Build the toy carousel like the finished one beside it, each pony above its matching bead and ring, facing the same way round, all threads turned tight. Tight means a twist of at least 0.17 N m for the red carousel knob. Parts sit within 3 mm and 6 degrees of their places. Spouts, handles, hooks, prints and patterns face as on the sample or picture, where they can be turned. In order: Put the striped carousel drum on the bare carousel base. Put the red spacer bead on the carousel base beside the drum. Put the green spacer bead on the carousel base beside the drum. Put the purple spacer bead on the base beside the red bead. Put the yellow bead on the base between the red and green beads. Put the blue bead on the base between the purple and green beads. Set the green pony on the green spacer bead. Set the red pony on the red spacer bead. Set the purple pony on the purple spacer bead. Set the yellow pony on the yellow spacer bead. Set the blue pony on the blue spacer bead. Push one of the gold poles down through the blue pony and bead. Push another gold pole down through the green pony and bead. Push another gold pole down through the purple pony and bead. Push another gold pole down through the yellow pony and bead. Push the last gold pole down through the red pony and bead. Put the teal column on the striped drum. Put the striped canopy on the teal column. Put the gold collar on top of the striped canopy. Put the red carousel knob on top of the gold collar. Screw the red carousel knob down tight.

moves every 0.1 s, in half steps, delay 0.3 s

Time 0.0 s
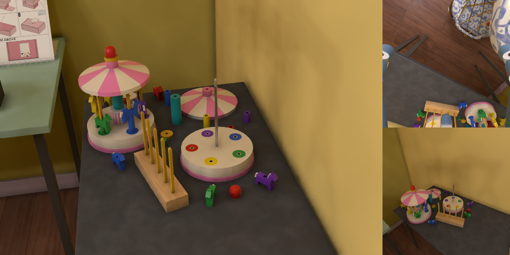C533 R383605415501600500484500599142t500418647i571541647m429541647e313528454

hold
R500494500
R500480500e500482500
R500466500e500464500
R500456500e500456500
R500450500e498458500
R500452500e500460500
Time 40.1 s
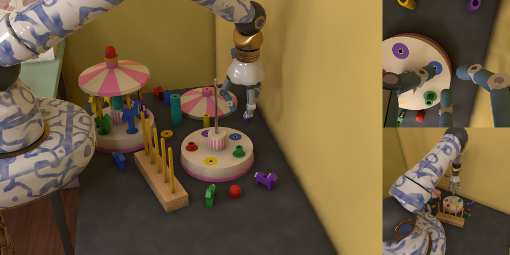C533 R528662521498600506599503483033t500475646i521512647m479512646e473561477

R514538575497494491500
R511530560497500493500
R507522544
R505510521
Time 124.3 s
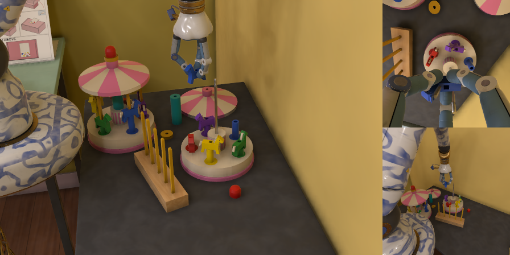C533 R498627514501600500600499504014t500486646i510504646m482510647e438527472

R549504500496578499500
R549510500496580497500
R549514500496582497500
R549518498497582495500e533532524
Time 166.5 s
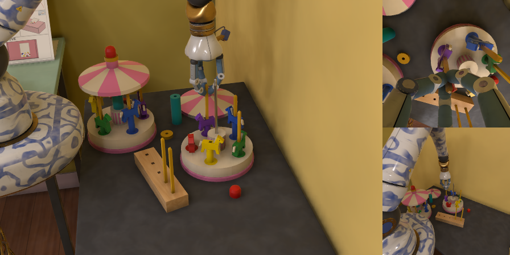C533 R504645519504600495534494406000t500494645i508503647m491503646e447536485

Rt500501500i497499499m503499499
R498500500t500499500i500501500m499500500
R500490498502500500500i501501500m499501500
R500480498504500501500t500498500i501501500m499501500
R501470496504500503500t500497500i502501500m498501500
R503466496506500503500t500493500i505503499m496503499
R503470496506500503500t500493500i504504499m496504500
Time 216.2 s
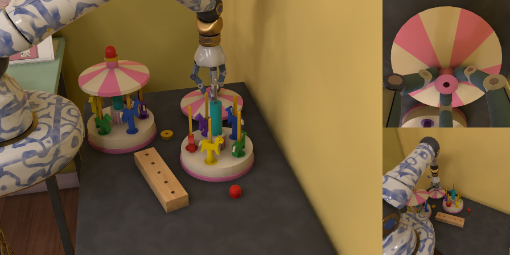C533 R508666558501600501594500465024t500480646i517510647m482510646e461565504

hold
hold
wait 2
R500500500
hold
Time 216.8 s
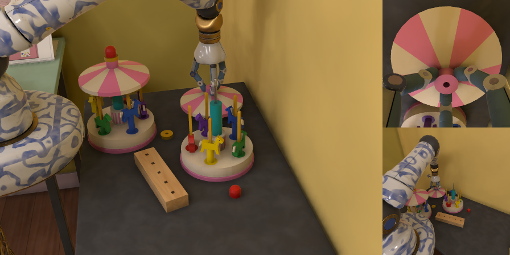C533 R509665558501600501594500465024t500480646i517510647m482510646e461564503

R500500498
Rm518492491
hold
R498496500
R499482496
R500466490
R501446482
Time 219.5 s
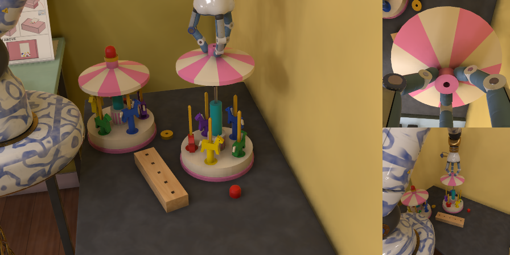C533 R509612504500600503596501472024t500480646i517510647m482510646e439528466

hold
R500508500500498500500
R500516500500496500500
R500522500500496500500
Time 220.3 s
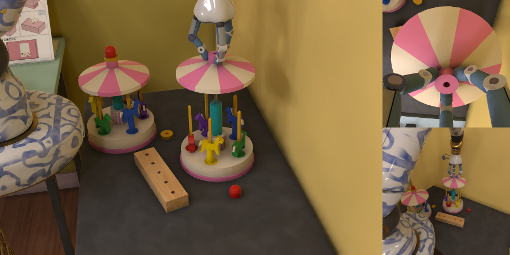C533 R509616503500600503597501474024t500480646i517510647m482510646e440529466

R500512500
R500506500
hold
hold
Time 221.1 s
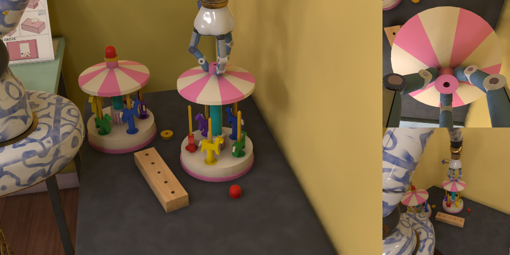C533 R509621503500600503597500476024t500480646i517510647m482510646e442530466

R500540500
R500544500
R500542500
R500532500
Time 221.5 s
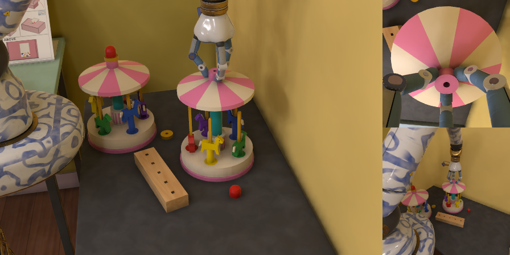C533 R509628503500600503597500476024t500480646i517510647m482510646e444532466

R498520500
R498508498
R500502500t500511496i485490492m513493494
Rt500504499i495497498m505498499
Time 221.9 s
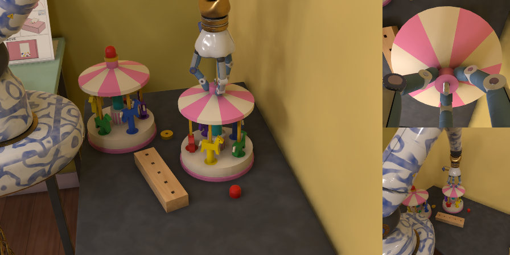C533 R509635503500600503597501475024t500480646i517510647m482510646e447534466

Rt500499500i501500500m499500500
Rt500499500i501501500m499501500
Rt500498500i501501500m498501500
Rt500498500i501501500m498501500
Rt500494500i506503500m495503500
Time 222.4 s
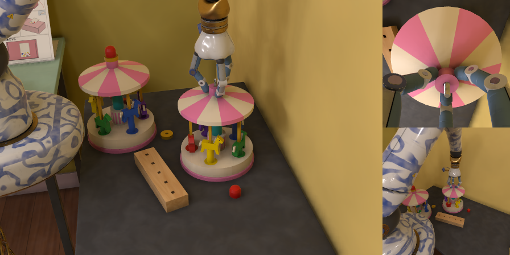C533 R509636503500600503597500475028t500479647i519511647m481511646e447534466

Rt500492500i507504500m493504500
Rm495503500
hold
hold
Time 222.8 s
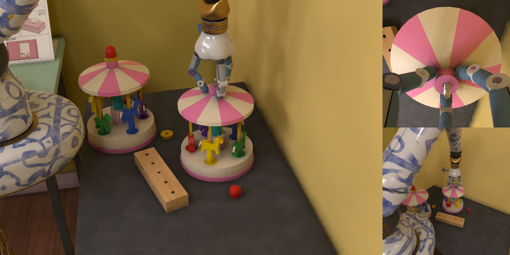C533 R509636503500600503597500476038t500473647i523513647m476513646e447534466

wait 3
R500484498
R500466500t500498500i502501499m498501500
R495452505500504500500e482484497
R486446514500512502500e477480502
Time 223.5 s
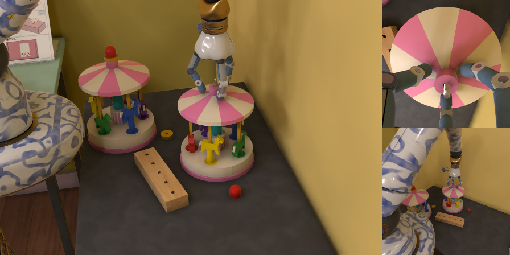C533 R509635503500600503597500476045t500469647i526515647m474515646e446534466

R471450528499528504500e471476518
R458462544497544504500e467476529
R444482560497556504500e470478536
R434500570497566506500
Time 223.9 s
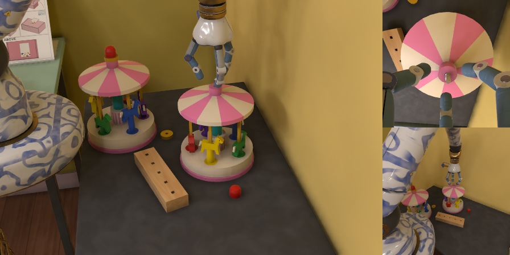C533 R508626504500600503596501471048t500468647i528516646m472516646e443530466

R433518572497570506500
R436532571497566504500
R446548558497554504500
R458562546499542504500
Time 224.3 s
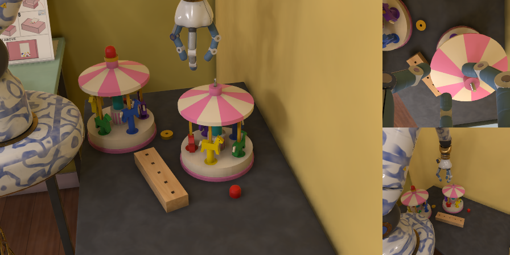C533 R494622519498600501571503430049t500468647i528516646m472516646e435525477

R472576532500526502500
R483584519500512500500
R490588511
R495590505e543540519
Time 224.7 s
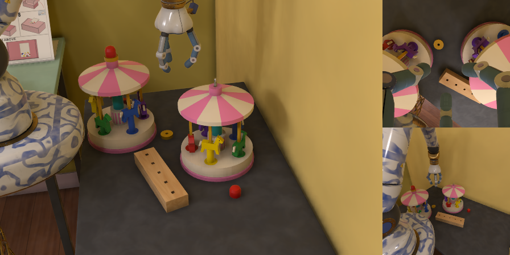C533 R483634531496600501540503408049t500468647i528516646m472516646e437527485

R497588504e544542517
R498584502
R496578499
R494570497
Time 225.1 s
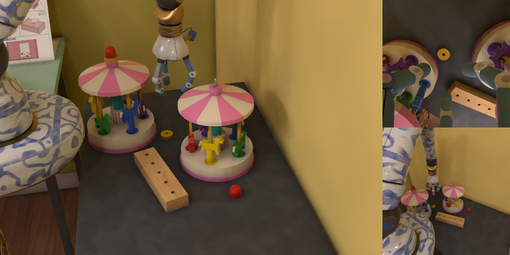C533 R481654533495600501537503407049t500468647i528516646m472516646e446536490

R491558494
R489546494
R488534496
R492524497
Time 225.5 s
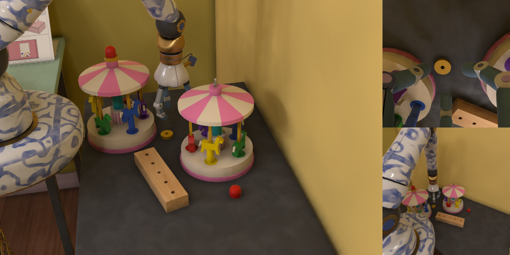C533 R480672533495600501537503407049t500468647i528516646m472516646e452545496

R496512497
hold
hold
hold
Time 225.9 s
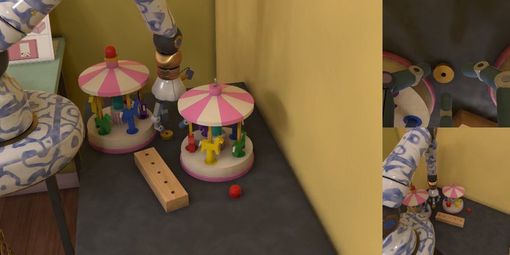C533 R478679532496600501537503407049t500468647i528516646m472516646e454548498

R496506499
R492514497
R490518496
R490520496t500503500i498499500m502499500
R494516497t500506500i496498500m504498500
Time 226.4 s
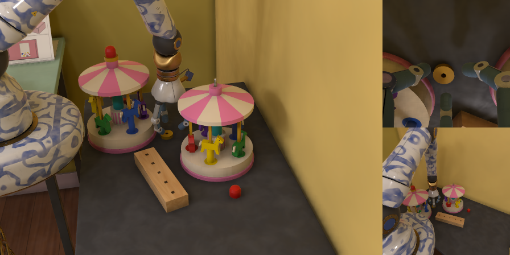C533 R478680532496600501537503407049t500468647i528516646m472516646e454548498

R496512499
Rt500506500i496498500m504498500
Rt500506500i496498500m504498500
R500500498t500505500i496498500m504498500
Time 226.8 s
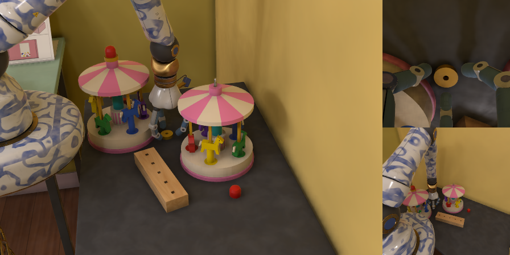C533 R476684531496600501537503407043t500471647i526515646m474515646e455550500

Rt500506500i496498500m504498500
R500500500t500505500i496498500m504498500
Rt500501500i499500500m501499500
Rt500503498i496497498m504497498
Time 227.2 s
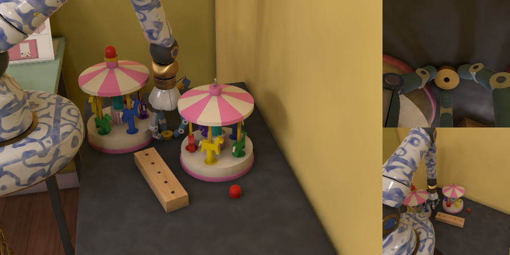C533 R476684531496600501537503407032t500478647i522513646m478513646e455550500

R502494500
R504486501
R510476504m503499499
R515466507t500502500m502499500
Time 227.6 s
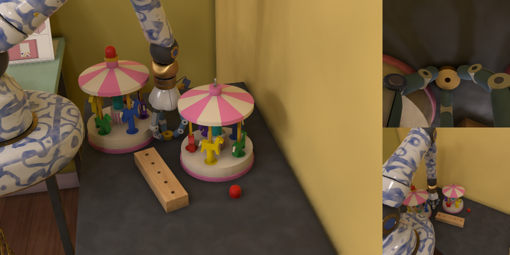C533 R476684531496600501537503407030t500479647i521512646m479512647e455550500

R519456507e496482477
R519452507t500502501i499500502m501499501
R517456507t500503501m502499501
R511468506t500503501i498499502m502499501
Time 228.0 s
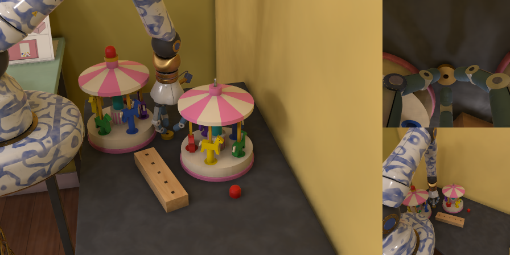C533 R478679532496600502537503407023t500482645i518510645m482510645e454548498

R508482503t500504500i496498500m503498500
Rt500505500i495497500m504498500
Rt500505500i495497500m504498500
Rt500505500i495497500m504498500
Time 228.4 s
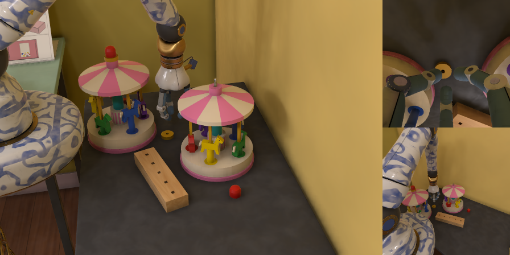C533 R482669534496600501537503407018t500486647i517510647m484509646e452543494

Rt500505500i495497500m504498500
Rt500505500i495497500m504498500
Rt500492500i503502500m498501500
R500504498t500485500i509505499m492505500
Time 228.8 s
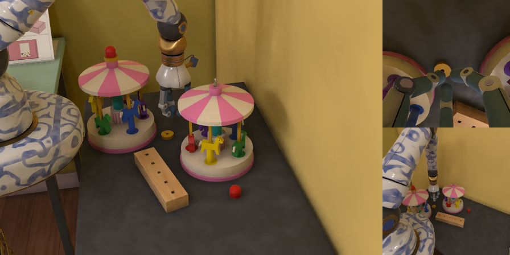C533 R482669534496600501537503407007t500492647i511507647m488507646e452543494

R502510498t500480500i514508499m487508500
R502516498500500498500t500482500i515509500m485509500
R500518498m489506500
R499518496
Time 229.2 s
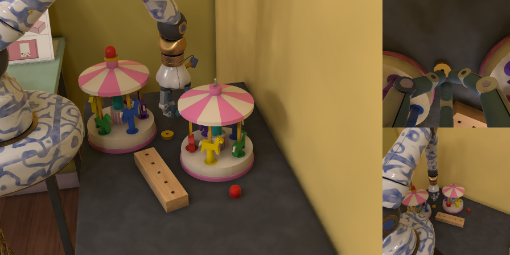C533 R482670534496600501537503407016t500484647i514508646m486508646e452544495

R496518497
R494518497
R492516497498500498500
R492516497
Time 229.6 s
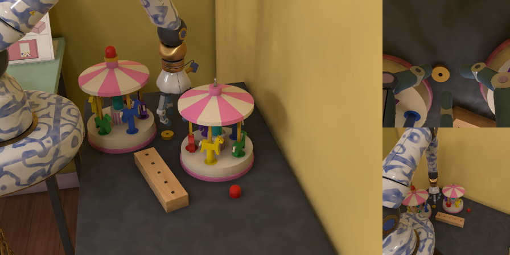C533 R482674533497600501537503407044t500469647i526515647m474515646e453546496

R492516497
R490516496
R488516496500500498500
R488516496
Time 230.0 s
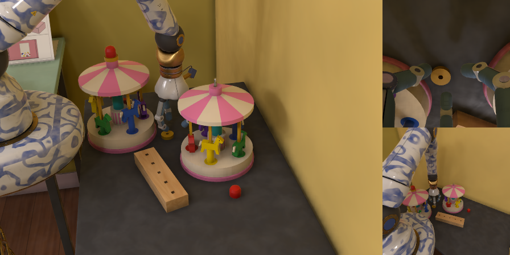C533 R480678532497600501537502407046t500469647i527516647m473515646e454548498

R490516496
R491516494
R492514497
R494512497
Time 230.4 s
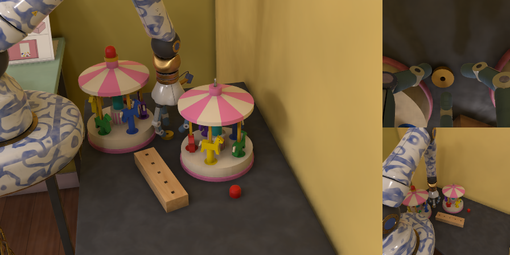C533 R478682532498600501537502407046t500469647i527516647m473515646e454549500

R496508499500500498500
hold
hold
hold
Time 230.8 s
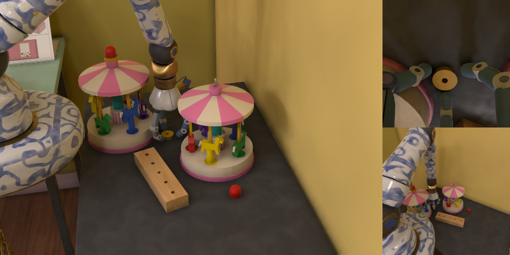C533 R477685531499600501537501407046t500469647i527515646m473515646e454550502

Rt500505500i497498500m504498500
Ri496498500
Rt500506500m504498500
Rt500506500i496498500m504498500
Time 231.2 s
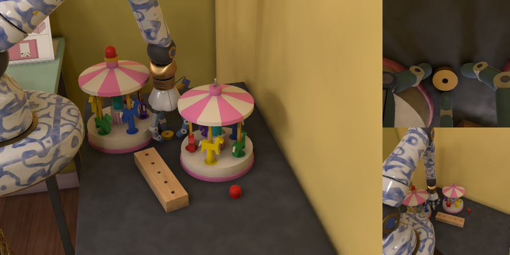C533 R477685531500600501537501407045t500470647i527516646m474515646e453550502

R500502500t500505500i497498501
Rt500505500i497498501m504498501
Rt500505500i497498500m504497500
Rt500506500i499499500m504497500
